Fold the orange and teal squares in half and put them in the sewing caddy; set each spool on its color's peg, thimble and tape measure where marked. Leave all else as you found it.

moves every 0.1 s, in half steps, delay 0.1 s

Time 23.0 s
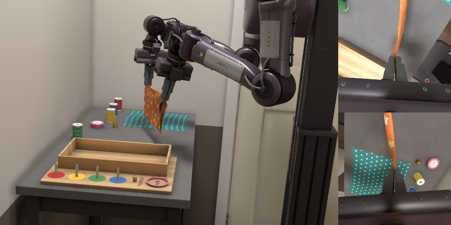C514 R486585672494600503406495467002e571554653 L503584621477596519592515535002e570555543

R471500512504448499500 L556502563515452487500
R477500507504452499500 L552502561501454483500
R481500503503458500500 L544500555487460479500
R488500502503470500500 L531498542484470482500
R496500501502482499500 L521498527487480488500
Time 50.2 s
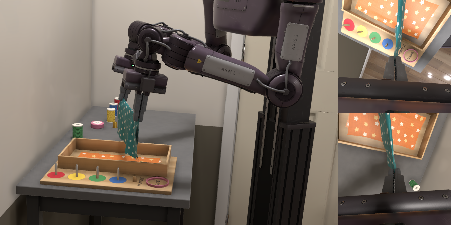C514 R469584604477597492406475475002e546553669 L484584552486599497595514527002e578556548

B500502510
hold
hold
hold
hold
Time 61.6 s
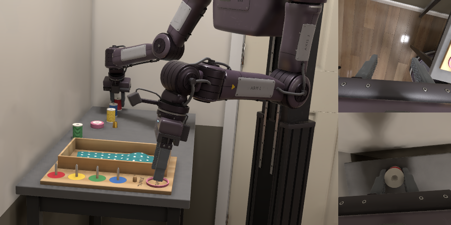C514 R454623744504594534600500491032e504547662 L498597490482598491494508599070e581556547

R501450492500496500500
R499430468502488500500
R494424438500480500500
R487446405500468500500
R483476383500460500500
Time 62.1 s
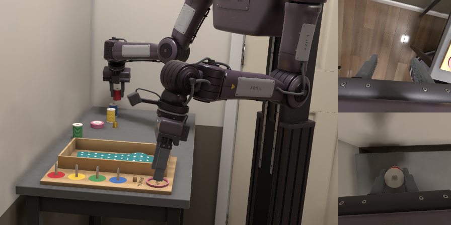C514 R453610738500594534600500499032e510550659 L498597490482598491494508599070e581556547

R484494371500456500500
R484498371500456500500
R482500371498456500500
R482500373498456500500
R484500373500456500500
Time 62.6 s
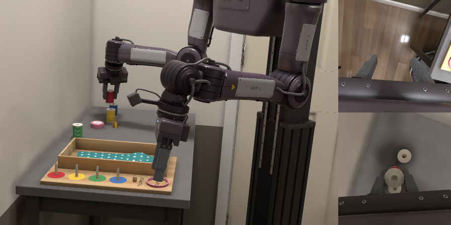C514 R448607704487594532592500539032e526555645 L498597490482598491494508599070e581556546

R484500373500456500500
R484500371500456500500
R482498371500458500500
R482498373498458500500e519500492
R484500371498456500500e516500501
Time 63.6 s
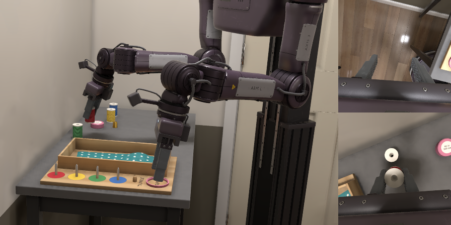C514 R438607632468594512533500594032e537555637 L498597490482598491494508599070e581556547

R484496371500456500500e471498487
R486498373500456500500e468496485
R486498373498456500500e468494479
R486498371498456500500e464492477
R486498373498456500500e458490476
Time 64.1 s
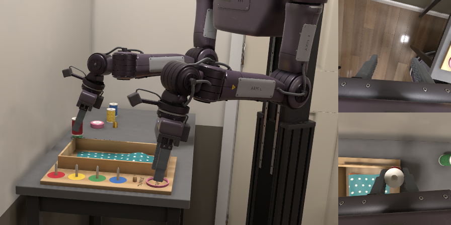C514 R434607596466594498491500600032e530554632 L498597489482598491494508599070e581556547

R486496373498456500500e453486474
R486496373498456500500e447482471
R487498383498460500500e445476469
R490498394498464500500e447472465
R493496420498472500500e457474468
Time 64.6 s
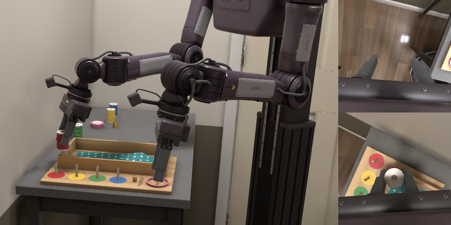C514 R430607561470594485453499588032e516550626 L498597489482598491494508600070e581556547

R495496448498482500500e470480475
R500498476
R502498496498498500500
R500496502
hold
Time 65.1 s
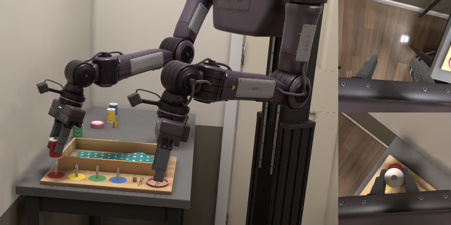C514 R429607548472594480440500580032e510546621 L498597489482598491494508600070e581556547

hold
hold
R500498504
hold
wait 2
R502510504
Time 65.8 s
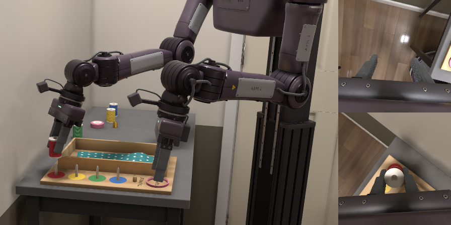C514 R428607549472594479440500580032e510546621 L498597489482598491494508600070e581556547

R504518504
R504520502
R502518502
R500516502
R502518504
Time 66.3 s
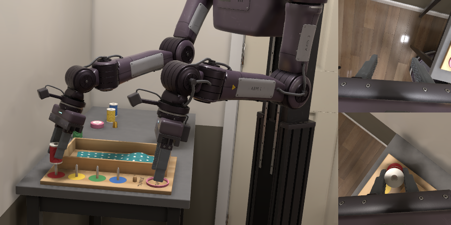C514 R429611549472594479440500580032e510546621 L498597489482598491494508600070e581556547

R502524502
R502530502
R500528502
R502522504
R502510504
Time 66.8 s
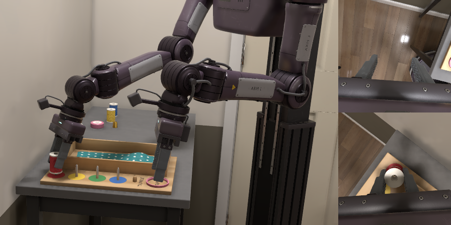C514 R429619549472594479440500580032e509545619 L498597489482598491494508600070e581556547

R502502502
hold
hold
R500500502500500500512
hold
hold
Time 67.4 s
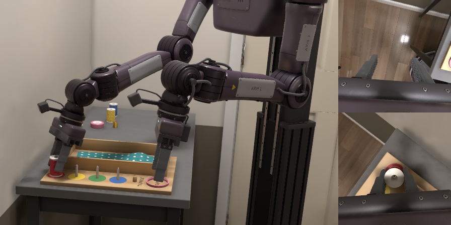C514 R429620549472594479440500580032e509544619 L498597489482598491494508600070e581556547

hold
hold
R502496504
R502484504
R502464502
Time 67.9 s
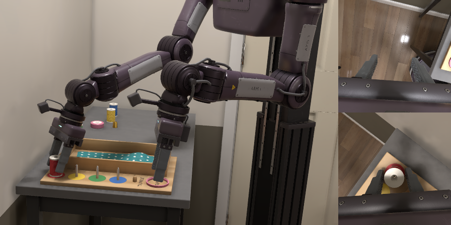C514 R429620549472594479440500580044e509544619 L498597489482598491494508600070e581556547

R500434504
R503408510500502500500
R506416540500510500508
R512456587500522498500
R513488623500532498500
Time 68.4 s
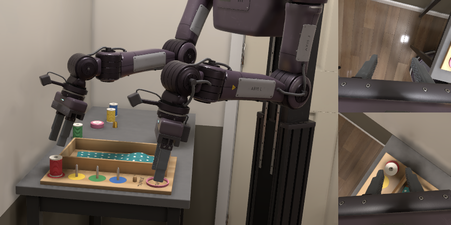C514 R429602555471594481444500583044e512548624 L498597489482598491494508600070e581556547

R514498635500534500500
R516500635500536500500
R516502633500536500500
R516502631502534500500
R516502633502534500500
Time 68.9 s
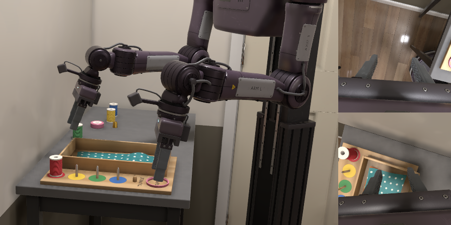C514 R433601590467594490473501596052e525555643 L498597490482598491494508600070e581556547

R516500631500536500500
R518500631500536500500
R518500631502534500500
R516500631502534500500
R516500629500534500500
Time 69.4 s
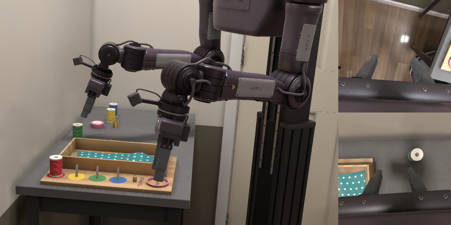C514 R438601626466594502506500600052e539555656 L498597490482598491494508600070e581556547

R518500627500534500500
R520500627502534500500
R518500629502534500500
R518500631500534500500
R520498629500534500500
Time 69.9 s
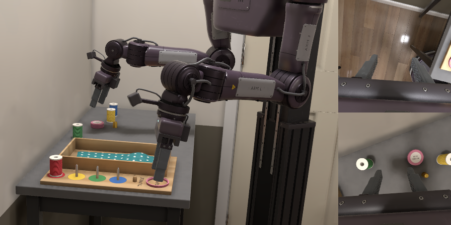C514 R442602661468594512537500593052e549554653 L498597490482598491494508599070e581556546

R519506621502532500500
R516522611502530500500
R514530589500524500500
R509526559500516500500
R505516532502508500500
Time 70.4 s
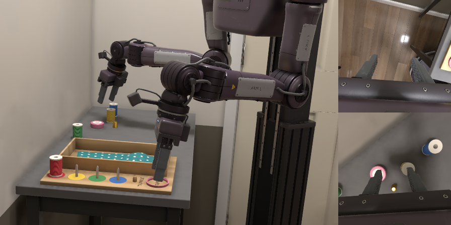C514 R447607690473594520561501580052e545555646 L498597490482598491494508599070e581556546

R503506514502504502500
hold
hold
hold
hold
hold
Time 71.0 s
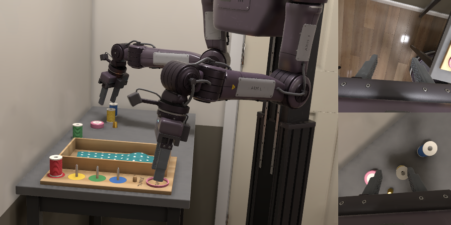C514 R447608693473594521563500578052e544555646 L498597490482598491494508599070e581556546

R502498498
hold
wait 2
R507502505500506500500
R511510513500512500500
R516520517500516500500
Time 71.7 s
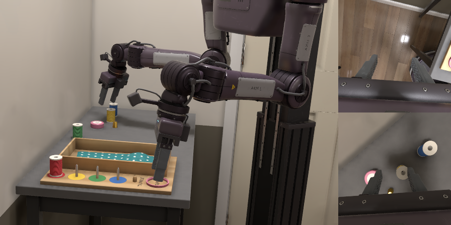C514 R447609693474594522564500577052e544555646 L498597490482598491494508599070e581556546

R518530516500518500500
R515540511500514500500
R509546505
R502544502
R502538500
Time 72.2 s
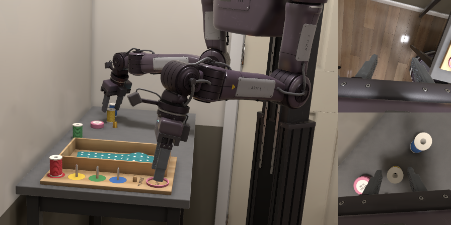C514 R450618697477594525573500569052e544555645 L498597490482598491494508599070e581556546

R502520500
R502504500
R502498500
R502498500500500500473
hold
hold
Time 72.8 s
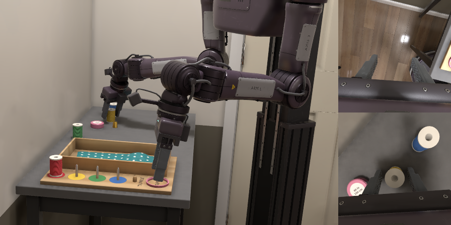C514 R450623697477594525573500569052e542555644 L498597490482598491494508599070e581556546

hold
hold
hold
hold
R502498500500500500491
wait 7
Re507500513
Re512500523
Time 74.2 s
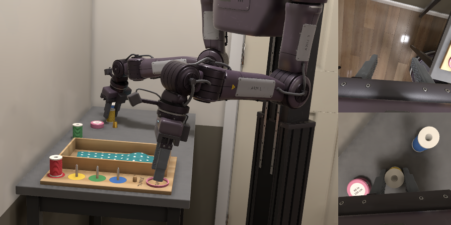C514 R450623697477594525573500569033e542555644 L498597490482598491494508599070e581556546

R502488500
R502468498e511498515
R503446484500496500500
R500428460500488500500
R497432428500480500500
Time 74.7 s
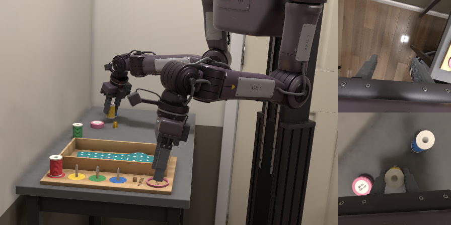C514 R450617695476594525572500569033e546555649 L497597490482598491494508599070e581556546

R495458400500472500500
R493482382500468500500
R492494374500466500500
R492498372498464500500
R492500374498464500500
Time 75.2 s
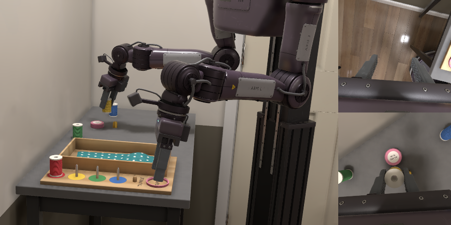C514 R448607668471594518552499586033e554553656 L498597490482598491494508599070e581556546

R492498374498464500500
R494498374498464500500
R494498374500464500500
R494500374500466500500
R494498374498466500500
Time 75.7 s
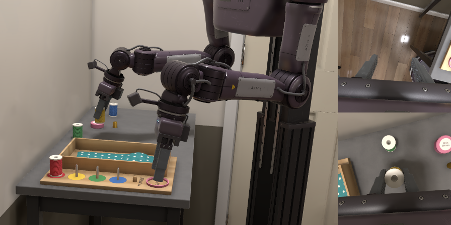C514 R446607633467594507520499598033e547553662 L498597490482598491494508599070e581556546

R494498372498464500500
R494498372498464500500
R496498374498464500500
R496496374498464500500
R496496374500466500500
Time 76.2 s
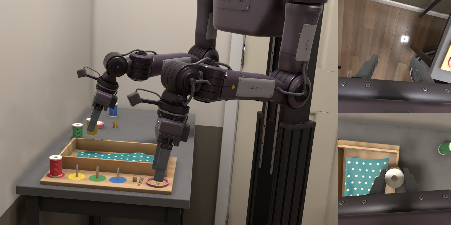C514 R444607598466594495486500599033e533555655 L498597490482598491494508599070e581556546

R496498374500466500500
R496498374498464500500
R497498380498466500500
R498496390498468500500
R500496408498472500500
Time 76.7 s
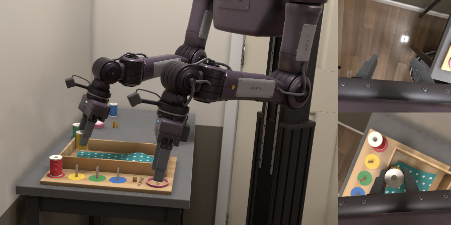C514 R443607563470594485455500589033e522554637 L498597489482598491494508599070e581556547

R500498436498482500500
R500498462498490500500
hold
R500498500500498500500
R500498504
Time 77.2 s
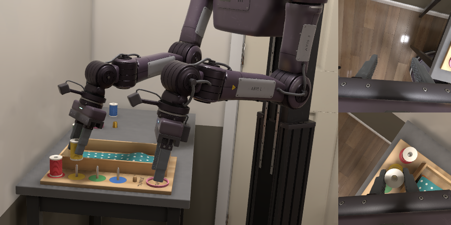C514 R443607547473594480442500581033e517550627 L498597489482598491494508600070e581556547

hold
hold
hold
R502498504
R503498506
hold
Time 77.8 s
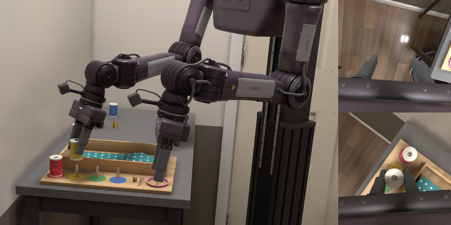C514 R443607547473594480441500581033e517550627 L498597489482598491494508600070e581556547

hold
hold
R500510500
R500518500
R500520500
R500516502
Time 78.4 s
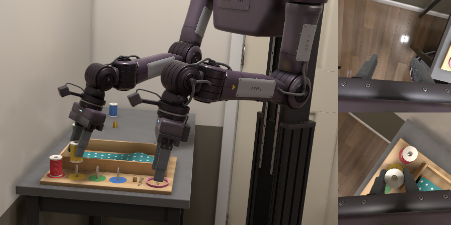C514 R442609547473594480441500581033e517550626 L498597489482598491494508600070e581556547

R502516502
R502518502
R502524502
R502528502
R502528502
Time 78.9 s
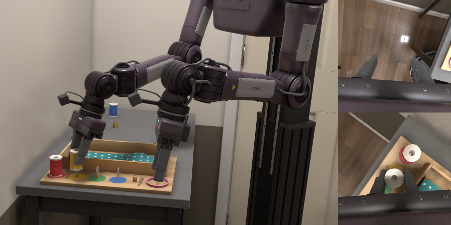C514 R442615547473594480441500581033e517550625 L498597489482598491494508600070e581556547

R500524502
R500514502e490498501
Re492498503
hold
hold
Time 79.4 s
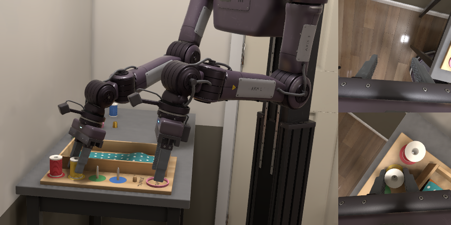C514 R442620547473594480441500581033e516549625 L498597489482598491494508600070e581556547

R502500502500500500511
hold
hold
hold
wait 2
R500494502
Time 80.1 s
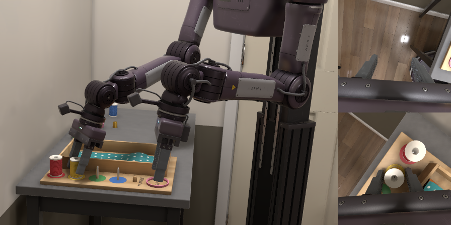C514 R443620547473594480441500581044e516549625 L498597489482598491494508600070e581556547

R500474502
R500448504
R501420510500502500500
R498406524500504500508
R488434567502510500500
